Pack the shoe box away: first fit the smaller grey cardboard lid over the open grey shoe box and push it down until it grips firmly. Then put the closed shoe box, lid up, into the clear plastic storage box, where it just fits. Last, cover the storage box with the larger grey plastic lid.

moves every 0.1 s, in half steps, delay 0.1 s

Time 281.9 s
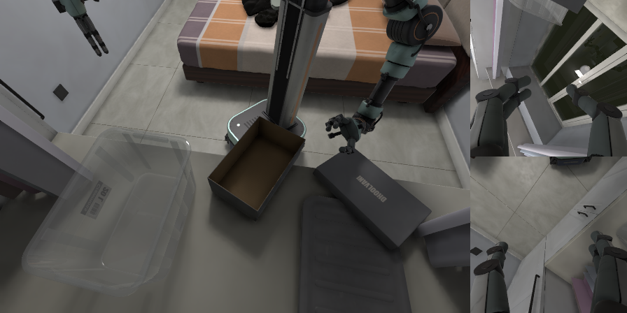C560 R375605431500600500556500417126t500425646i512574647m488574647e437573473 L573636342433456440539548422055t500537645i512464647m488464647e624588406

L516496523511476529500
L516496523511476529500
L516498523511476529500
L518500524511476529500
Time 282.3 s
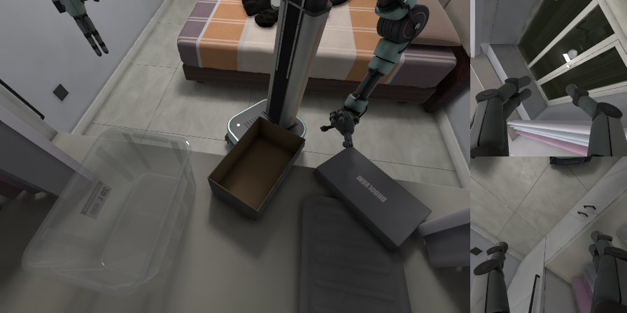C560 R375605431500600500556500417126t500425646i512574647m488574647e437573473 L577635346455450426540563433055t500537645i512464647m488464647e622591415

L516500523509478528500
L513502524509478528500
L514504522511478529500
L514506522510478531500
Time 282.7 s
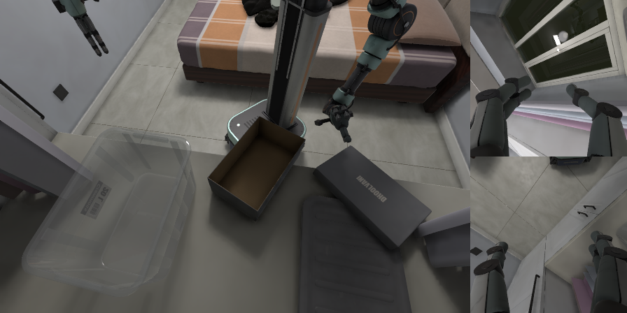C560 R375605431500600500556500417126t500425646i512574647m488574647e437573473 L581635350478449417536575445055t500537645i512464647m488464647e618594424

L512508521510478531500
L512510523510478531500
L512512523511478529500
L512516521511478529500
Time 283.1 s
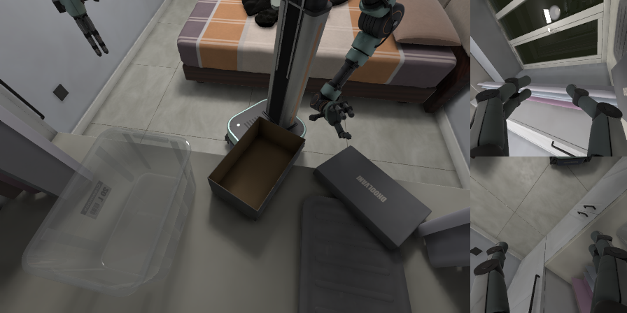C560 R375605431500600500556500417126t500425646i512574647m488574647e437573473 L584637354503454411526586456055t500537645i512464647m488464647e614596431

L512518521512478532500
L511522520512480532500
L511524520513480530500
L510528518513480530500
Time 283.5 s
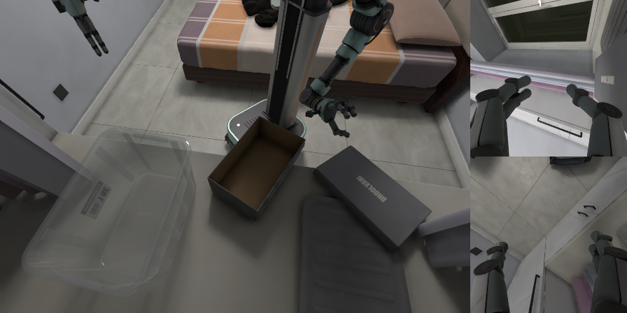C560 R375605431500600500556500417126t500425646i512574647m488574647e437573473 L587641358526465410512593467055t500537645i512464647m488464647e610597438

L510536516513482530500
L507550510507488519500
L505562504
L502570501
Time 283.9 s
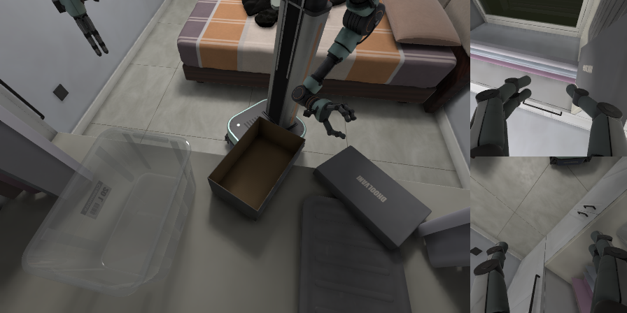C560 R375605431500600500556500417126t500425646i512574647m488574647e437573473 L589649362542478412498597475055t500537645i512464647m488464647e605600440

L501570498
L500572500
L502572501
L502572501
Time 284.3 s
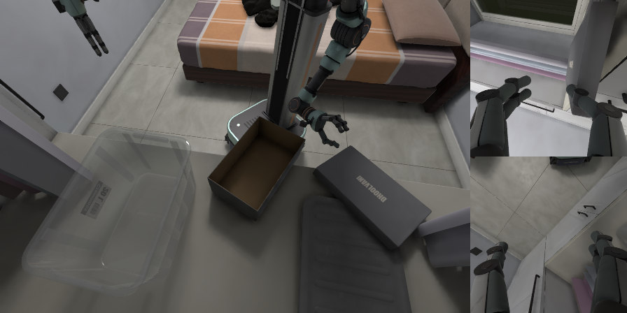C560 R375605431500600500556500417126t500425646i512574647m488574647e437573473 L589664361542477412498597474055t500537645i512464647m488464647e595607434

L502566501
L502544501
hold
hold
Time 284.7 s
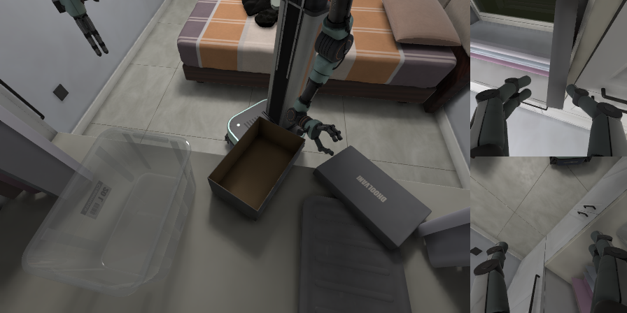C560 R374605431500600500556500417126t500425646i512574647m488574647e437573473 L589677361542477412498597474055t500537645i512464647m488464647e582614426

hold
hold
hold
L500500500
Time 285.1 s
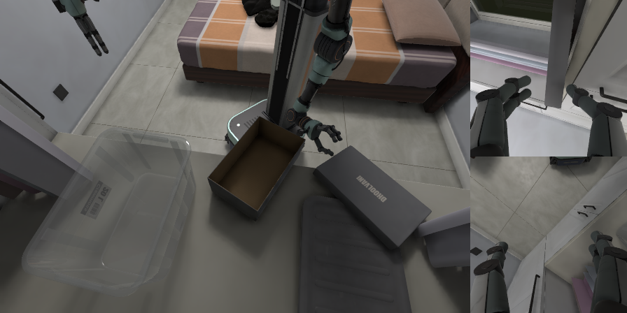C560 R375605431500600500556500417126t500425646i512574647m488574647e437573473 L589677362542478412498597475055t500537645i512464647m488464647e582614426

L502502501
hold
hold
L500498500
L501498498
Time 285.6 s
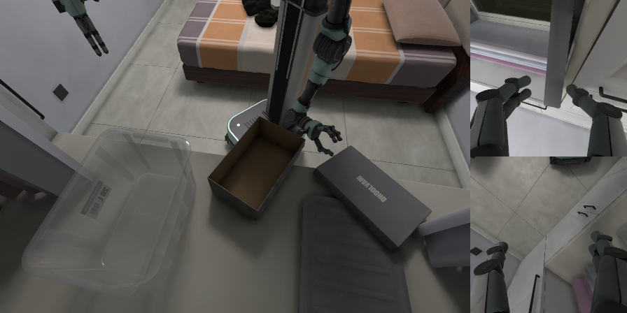C560 R375605431500600500556500417126t500425646i512574647m488574647e437573473 L589678362542478412498597475055t500537645i512464647m488464647e581614425

L507500479
L515504458
L519504449497498501500
L519500454
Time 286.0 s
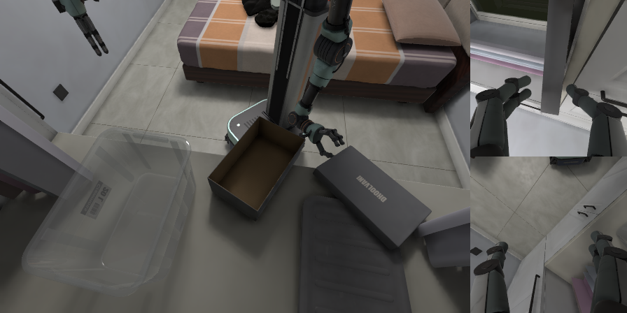C560 R375605431500600500556500417126t500425646i512574647m488574647e437573473 L591678356542478412498597475055t500537645i512464647m488464647e581614422

L519496458
L521496463
L513498475
hold
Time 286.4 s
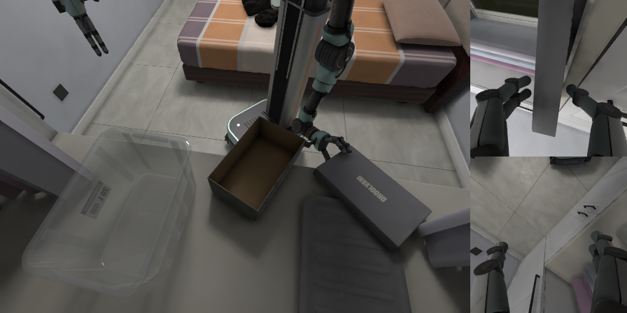C560 R375605431500600500556500417126t500425646i512574647m488574647e437573473 L595678347543477413498596474055t500537645i512464647m488464647e581615416

hold
L501498503
hold
Lt500497500i500503500m500504500
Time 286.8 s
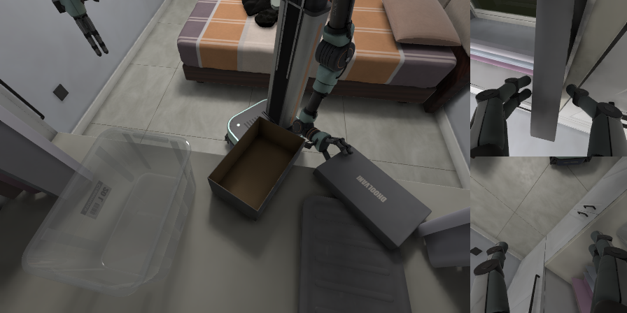C560 R375605431500600500556500417126t500425646i512574647m488574647e437573473 L595678347543477413498596474055t500537645i512464647m488464647e581615415

L502498501t500495500i500505500m500505500
L502494501i500505500m500505500
L502492501t500495500i500505500m500506500
L502492501t500495500i500505500m500506500
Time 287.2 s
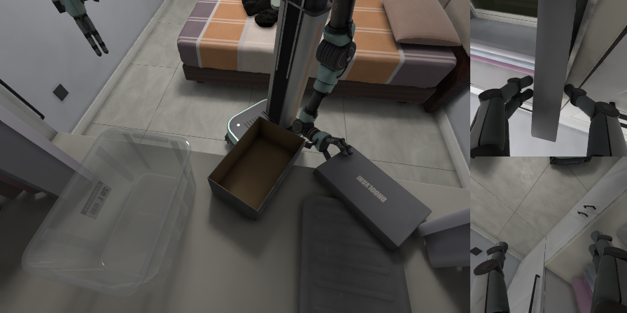C560 R375605431500600500556500417126t500425646i512574647m488574647e437573473 L595677347543477413498596474047t500533645i512469647m488469647e582615416

L502494501t500495500i500505500m500506500
L502494501t500495500i500505500m500506500
L502494501t500495500i500505500m500506500
L503492499t500495500i500505500m500506500
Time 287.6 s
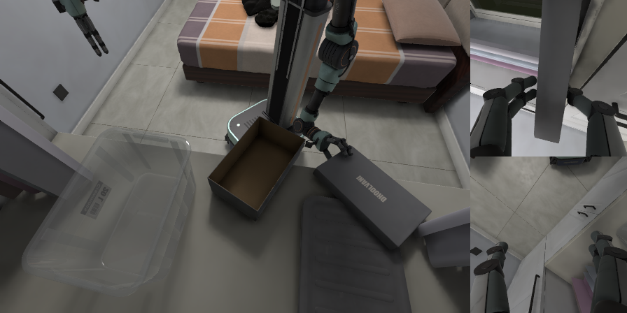C560 R375605431500600500556500417126t500425646i512574647m488574647e437573473 L595676347543477413498596474035t500527645i512474647m488476647e584614417

L503492499t500495500i500505500m500506500
L502492501t500495500i500505500m500506500
Lt500495500i500505500m500506500
L502496501t500495500i500505500m500506500
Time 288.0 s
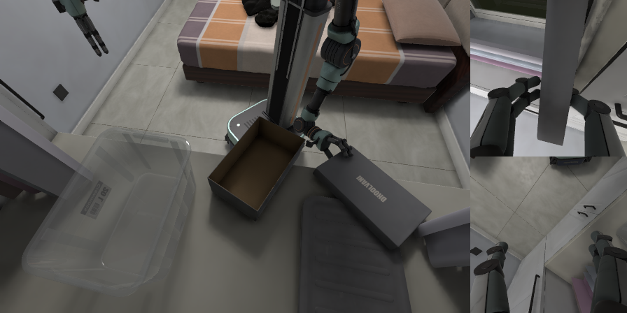C560 R375605431500600500556500417126t500425646i512574647m488574647e437573473 L595675346543477413498597474022t500521645i512480647m488483647e586613418

Lt500495500i500505500m500506500
Lt500495500i500505500m500506500
Lt500495500i500505500m500506500
Lt500495500i500505500m500506500
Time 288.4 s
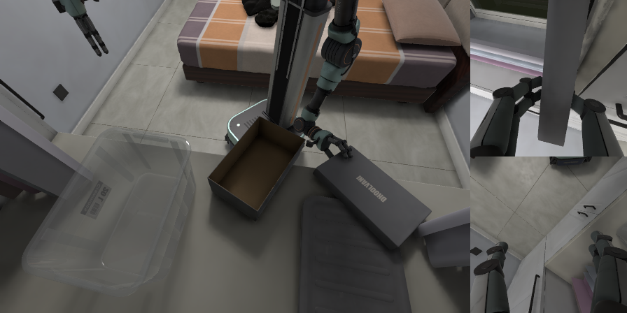C560 R375605431500600500556500417126t500425646i512574647m488574647e437573473 L595675346543477413498597474010t500515645i512486647m488489647e587613418

Lt500495500i500506500m500501499
Lt500501500i500506500
Li500506500
Lt500493497i500505497m500509497
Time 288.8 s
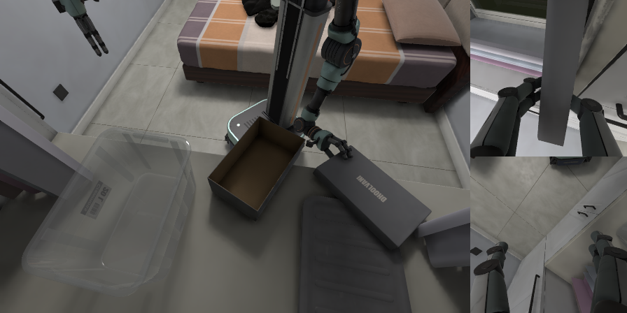C560 R375605431500600500556500417126t500425646i512574647m488574647e437573473 L595675346543477413498596474006t500513646i512490647m488489647e586613418

Lt500483493i500509495m500514495
Lt500477488i500514492m500518492
Lt500482491i500515492m500518492
Lt500486493i500516492m500519491
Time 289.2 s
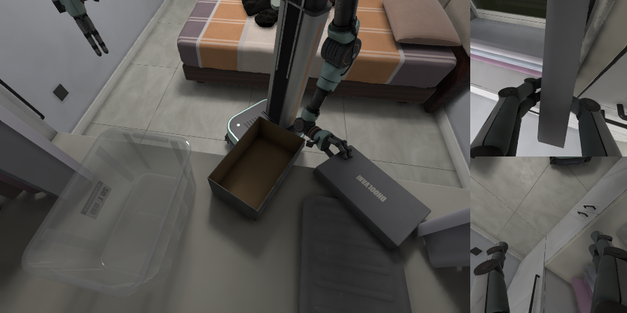C560 R375605431500600500556500417126t500425646i512574647m488574647e437573473 L595675346543476413499596473000t500506643i512492646m488492647e586613418

L499498502
L496480505503500497500
L494458508503500493500
L493444510502498492500
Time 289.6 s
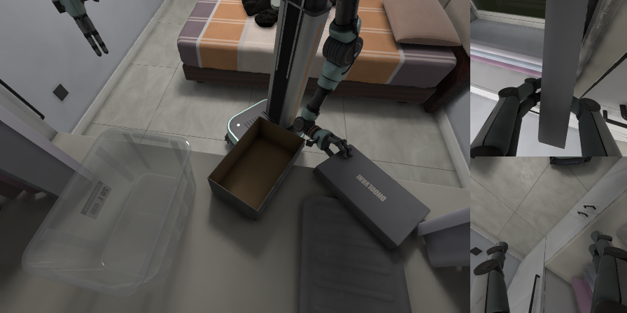C560 R374605431500600500556500417126t500425646i512574647m488574647e437573473 L595672347543476413500596474000t500506643i512492646m488493646e588613419

L491440509500498491500
L491440509500498491500
L491440509499500488500
L491440509499498488500
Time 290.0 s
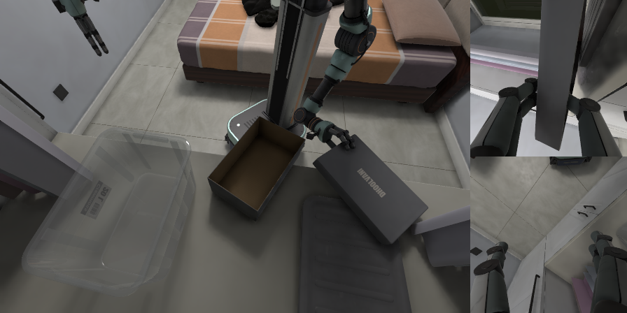C560 R375605431500600500556500417126t500425646i512574647m488574647e437573473 L593660348543474413507597475000t500507643i512492646m488493646e598608425

L491440509498500490500
L485442519495512498500
L475444530492528503500
L468450532493536506500
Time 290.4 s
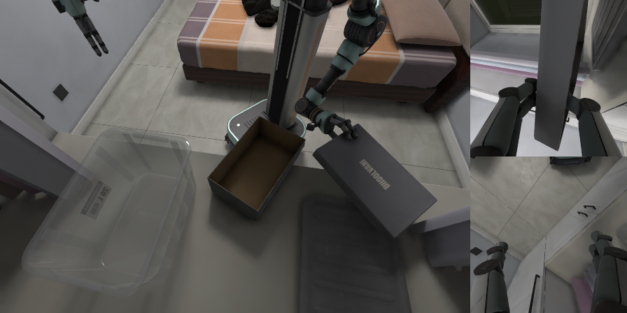C560 R375605431500600500556500417126t500425646i512574647m488574647e437573473 L590648351538471412510596473000t500507643i512492646m488493646e605603430

L465460524496538505500
L464472516497538503500
L461478513497540501500
L459484512497540501500
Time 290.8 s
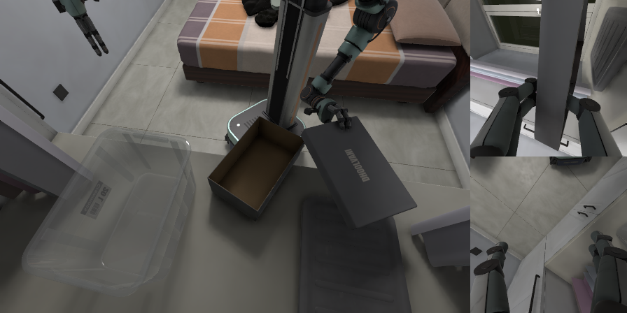C560 R375605431500600500556500417126t500425646i512574647m488574647e437573473 L582641356514470406499595469000t500507643i512492646m488493646e612595437

L459488512499540502500
L458490516500540500500t500486494i500516492m500517492
L457492518501540498500
L456492519498538499500
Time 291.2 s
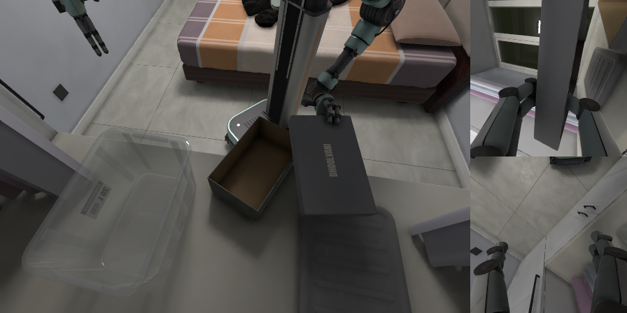C560 R375605431500600500556500417126t500425646i512574647m488574647e437573473 L572639358487470405490595471000t500507643i512492646m488493647e616591439

L455490521500538500500
L453488525500540500500
L455486526499540502500
L456486524499538502500
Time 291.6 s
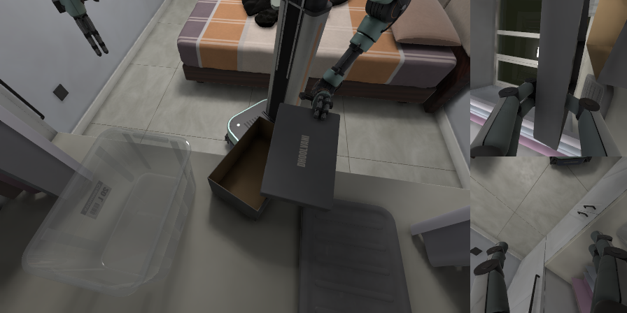C560 R375605431500600500556500417126t500425646i512574647m488574647e437573473 L562637363462470413482595475000t500506644i512492646m488493647e620588439

L454484523499538502500
L453484520499538502500
L455488517500538500500
L473492512500526500500
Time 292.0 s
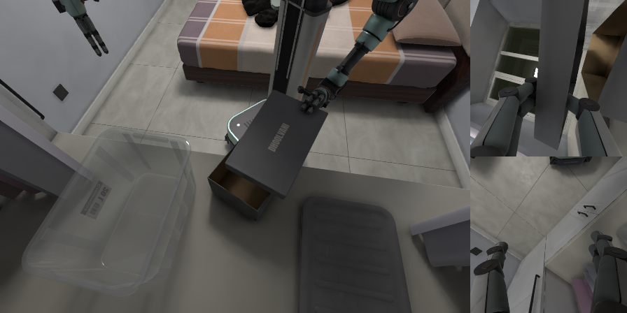C560 R375605431500600500556500417126t500425646i512574647m488574647e437573473 L551634368440470426475595481000t500506644i512492646m488493647e623586436

Lt500487494i500517491m500518491
hold
L502498501498500499500
hold
